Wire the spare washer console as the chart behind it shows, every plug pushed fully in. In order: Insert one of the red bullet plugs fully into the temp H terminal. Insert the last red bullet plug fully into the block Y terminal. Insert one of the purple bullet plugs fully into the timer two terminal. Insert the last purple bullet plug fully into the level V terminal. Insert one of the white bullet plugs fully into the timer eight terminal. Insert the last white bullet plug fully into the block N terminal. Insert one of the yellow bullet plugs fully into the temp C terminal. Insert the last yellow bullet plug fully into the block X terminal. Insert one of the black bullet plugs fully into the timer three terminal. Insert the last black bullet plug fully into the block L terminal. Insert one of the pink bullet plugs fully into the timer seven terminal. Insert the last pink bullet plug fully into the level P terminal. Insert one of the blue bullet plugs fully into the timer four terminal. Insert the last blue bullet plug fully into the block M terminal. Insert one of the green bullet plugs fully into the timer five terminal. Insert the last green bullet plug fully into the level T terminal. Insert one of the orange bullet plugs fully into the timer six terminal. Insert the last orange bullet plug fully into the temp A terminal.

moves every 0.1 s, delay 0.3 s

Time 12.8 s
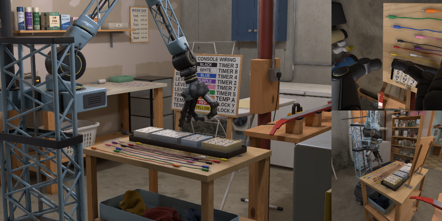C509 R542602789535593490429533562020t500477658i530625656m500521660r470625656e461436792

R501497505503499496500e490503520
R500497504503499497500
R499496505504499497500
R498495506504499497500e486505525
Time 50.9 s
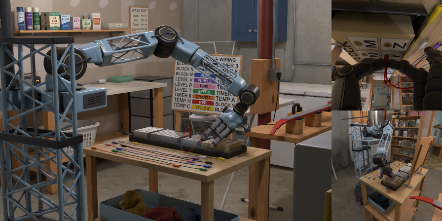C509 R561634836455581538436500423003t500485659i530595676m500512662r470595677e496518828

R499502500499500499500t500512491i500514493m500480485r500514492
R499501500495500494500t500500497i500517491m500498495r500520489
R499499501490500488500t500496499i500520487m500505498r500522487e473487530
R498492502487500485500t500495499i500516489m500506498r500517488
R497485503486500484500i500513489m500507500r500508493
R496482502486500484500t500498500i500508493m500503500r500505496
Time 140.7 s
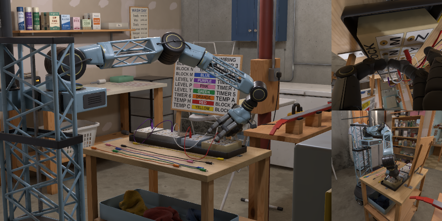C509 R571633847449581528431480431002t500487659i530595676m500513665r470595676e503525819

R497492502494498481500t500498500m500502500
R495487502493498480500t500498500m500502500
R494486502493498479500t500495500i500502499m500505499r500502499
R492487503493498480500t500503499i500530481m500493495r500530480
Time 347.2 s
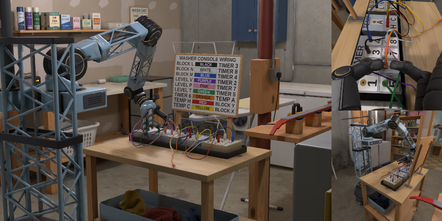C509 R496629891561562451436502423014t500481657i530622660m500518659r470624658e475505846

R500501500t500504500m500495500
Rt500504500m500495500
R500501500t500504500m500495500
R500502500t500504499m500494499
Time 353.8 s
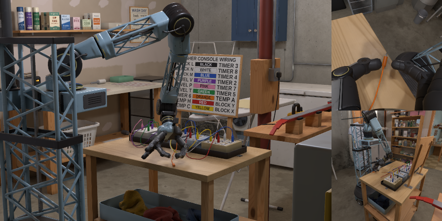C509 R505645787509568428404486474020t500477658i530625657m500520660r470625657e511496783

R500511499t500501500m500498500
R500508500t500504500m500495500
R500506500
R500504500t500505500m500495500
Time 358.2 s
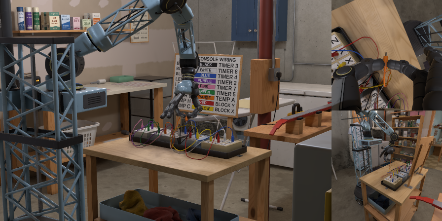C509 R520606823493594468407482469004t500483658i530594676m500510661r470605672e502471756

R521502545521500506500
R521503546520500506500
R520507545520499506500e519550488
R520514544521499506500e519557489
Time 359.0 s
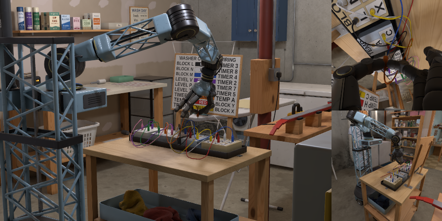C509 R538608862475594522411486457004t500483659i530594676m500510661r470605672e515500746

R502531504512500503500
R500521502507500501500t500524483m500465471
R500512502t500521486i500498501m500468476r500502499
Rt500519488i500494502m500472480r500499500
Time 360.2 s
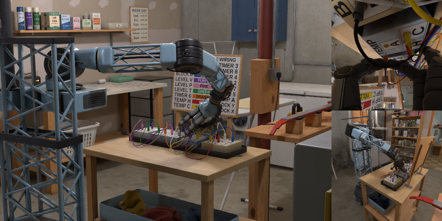C509 R542627871467581549412492453003t500483659i530591678m500510662r470603674e520530739

R500508499i500501499r500505497
R499511499499500501500
R499510499
R499506500
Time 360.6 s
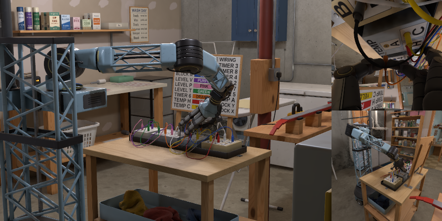C509 R542627871467581549412492454003t500484659i530593677m500510662r470604673e520530739

R500504500t500515490m500476484
R500504500t500518489m500473481
R500504500t500520487m500470478
R499504500t500522485m500467474
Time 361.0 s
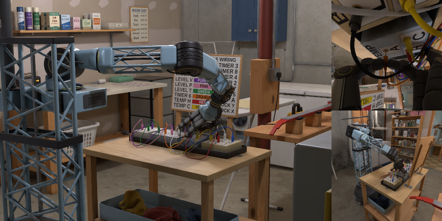C509 R542631871466581548412490454003t500484659i530595676m500510662r470607671e520532740

R500504500500500501500t500524483m500464471
R500505500t500525482m500463469
R500505500500500501500
R499506500500500501500
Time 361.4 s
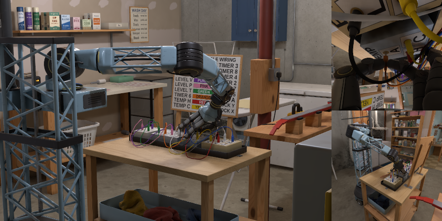C509 R542632871466581548412490454003t500484659i530595676m500510662r470608671e520533741

R499507500
R499507500
hold
hold
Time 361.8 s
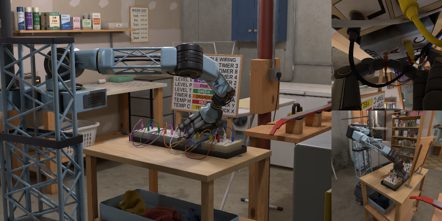C509 R542633871464580548412488454003t500484660i530596675m500511662r470608671e520535741

R499504500t500523483i500501500m500465471r500501499
R499503500499500499500t500514490i500511495m500478483r500505496
R499501500494499494500t500502496i500518490m500497494r500510493
R499499500489499488500t500497499i500521486m500506498r500520484
R498492502486499485500t500496499i500517488m500507498
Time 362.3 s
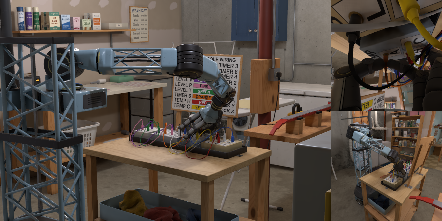C509 R542633871463580548412487454003t500484659i530597675m500511662r470607671e520535741

R497486503485499485500i500512490m500507500r500512490
R496484504484498485500t500498500i500507494m500503500r500505496
R496487505485498486500t500503500i500504497m500498501e487449544
R497492504490499490500t500506500m500495500e491470530
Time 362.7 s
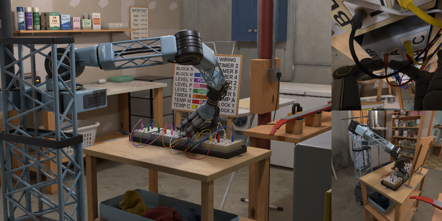C509 R542632871476590535411494454010t500482658i530620661m500516660r470622660e520522749

hold
R501501499t500505500m500495500
Rt500504500m500495500
R499501501t500503500m500495500
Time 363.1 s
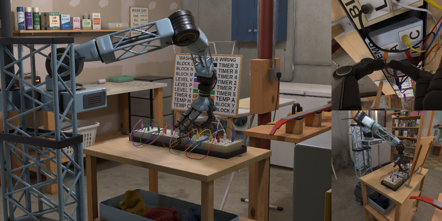C509 R541628872490598519412500453009t500483658i530626656m500516660r470625657e516503764

R499501500t500504500m500495500
R500502499t500504500m500495500
R500503500t500500499m500498499
R500505500t500508495i500498502m500485491r500497503
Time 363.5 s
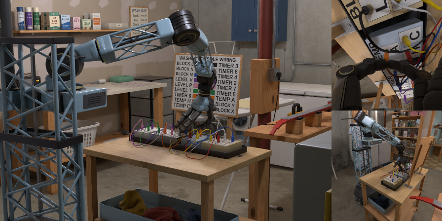C509 R541628872490598519412500453000t500487658i530625657m500511660r470625657e516503764

R500507500t500516488i500494505m500473480r500494506
R500509500t500522484i500491508m500466472r500493506
R500511500i500492507r500492506
R500512500i500492506r500492506
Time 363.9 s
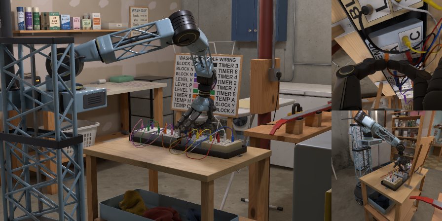C509 R541629872490598519412500453000t500488658i530624658m500510660r470624658e516503764

R500511499i500492506r500492506
R499513499i500494504r500492505
R499515499i500498501r500492505
R499515499m500465473r500492505
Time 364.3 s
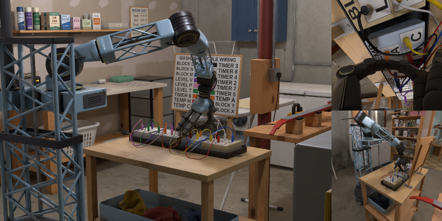C509 R541630872491598519412501453000t500488657i530613667m500510660r470614666e516504765

Ri500502499r500492505
R499515499
hold
hold
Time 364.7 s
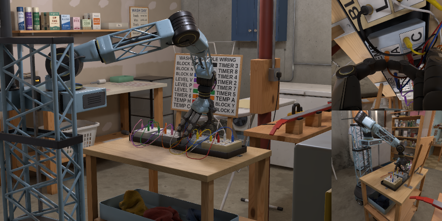C509 R541630872491598519412501453000t500488657i530604673m500511660r470605672e516504765

hold
R499516499
R499517499
R499518499
R499518499499500501500
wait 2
R499513499
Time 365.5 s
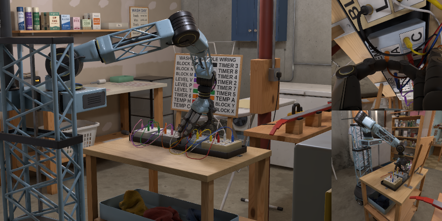C509 R541630872491598519412501453000t500488657i530607671m500511659r470600674e516504765

R499507499t500521486m500465475
R499504499t500514491i500505496m500474483r500506496
R499501499t500500498i500513490m500494495r500517489
R499499499t500490501i500512491m500509500r500519487
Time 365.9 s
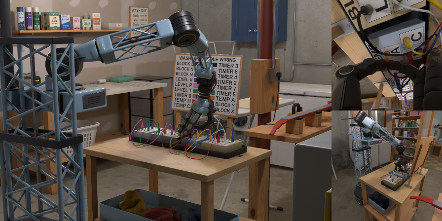C509 R541630872491598519412501453000t500488657i530607671m500511659r470600675e516504765

R500497499t500498501i500512491m500503501r500516489
R501491498t500495502m500507502r500511491
R502485498t500495501i500505496m500506501r500507494
R501480497t500492500i500505495m500508500
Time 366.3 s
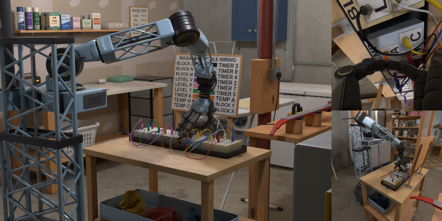C509 R541630872490598518412500453004t500485657i530614666m500512659r470616664e516503765

R501477496t500489501i500505495m500510500
R499476495t500488501m500511500e496486490
R497477494500501500500t500488500m500512500e496487489
R493478494501504500500t500489501i500505496m500511501
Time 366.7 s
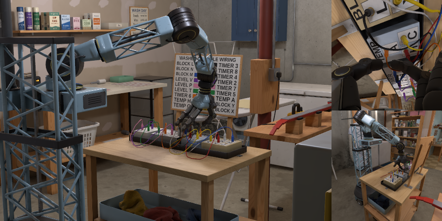C509 R541625871490598518412500453015t500480658i530620661m500519660r470624658e515500764

R489480493502509500500t500492501
R483482493503513500500m500504501
R481485492503516500500i500504496
R480486493503518500500
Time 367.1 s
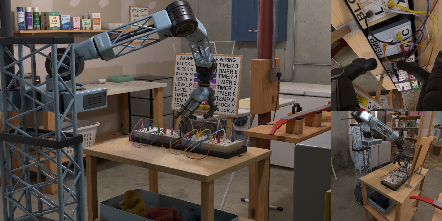C509 R540614869491598520410501456044t500466658i530620661m500533661r470625657e513494759

R480486493504519500500
R480485493504518500500i500504496
R480485492504518500500i500503497
R480486493504518500500
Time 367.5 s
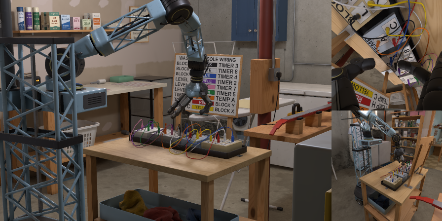C509 R532608866497597525402503478049t500463659i530622660m500535661r470625657e508481756

R480486494504518500500
R480486494503518500500
R480486493503518500500i500503497
R480486493503518500500
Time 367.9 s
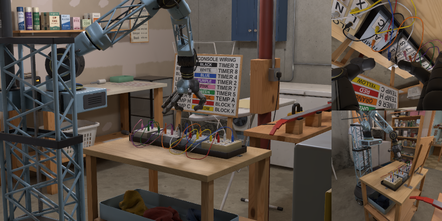C509 R525603863505595531400504504049t500463659i530621660m500535661r470625657e498465756

R479486493503518499500
R479487494503518499500i500503497e456463528
R479488494503517500500e456468527
R482491494503514500500i500503497e461475525
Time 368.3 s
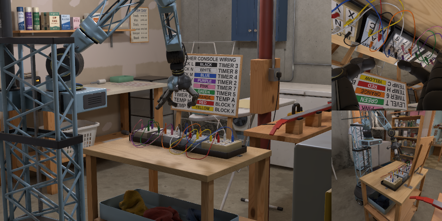C509 R518598861512594533404503527049t500463659i530620661m500535661r470625657e484449763

R486493495502511500500i500503497
R488496496501510500500i500506494
R489497496501509500500
R489498497501507499500
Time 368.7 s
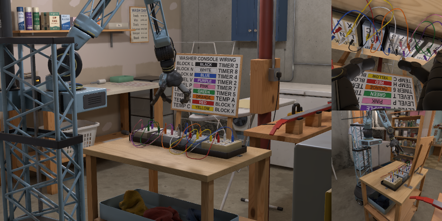C509 R509592858521592534413502550049t500463659i530618663m500535661r470625657e467435774

R489499497501505499500
R490500497501505500500
R490501496500505500500
R492501497500504500500
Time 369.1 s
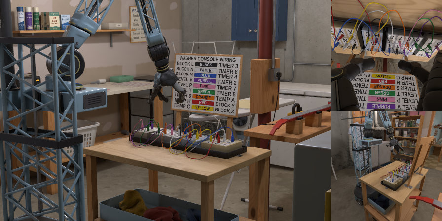C509 R505591857525591533419501559049t500463659i530619662m500535661r470625657e454430784

R491502498
R493503498500501500500
R496502498
hold
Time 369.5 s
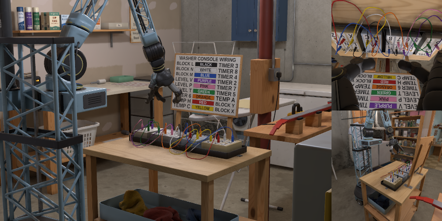C509 R502592856527591532423500564049t500463659i530619662m500535661r470625657e444428793

hold
hold
hold
hold
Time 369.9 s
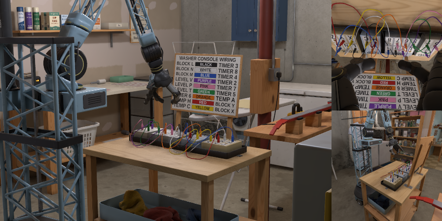C509 R500592855527591532424500564049t500463659i530619662m500535661r470625657e441427796

hold
hold
hold
hold
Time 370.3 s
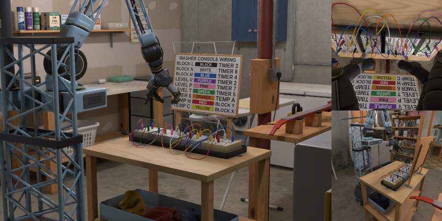C509 R500592855527591532424500564049t500463659i530619662m500535661r470625657e441427796

hold
hold
hold
hold
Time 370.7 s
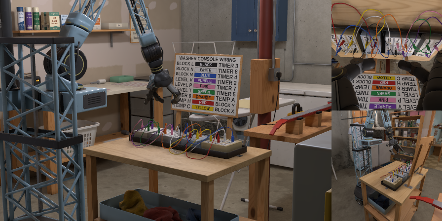C509 R500592855527591532424500564049t500463659i530619662m500535661r470625657e441428796

done
